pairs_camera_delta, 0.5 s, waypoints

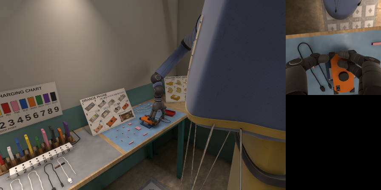R 126 215 1276, 2 95 30, -82 19 -54, 22, tips 0 -23 159, 15 21 161, -15 22 160. Base. Camera 676, -5 -94 -33

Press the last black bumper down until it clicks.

position x=+0 y=-5 z=-2 grip=-1 thumb thumb_x=+0 thumb_y=+0 thumb_z=+0 index index_x=+0 index_y=+1 index_z=-1 middle middle_x=+0 middle_y=+0 middle_z=+0 | base forward=+0 left=+0 turn_left=+0.0
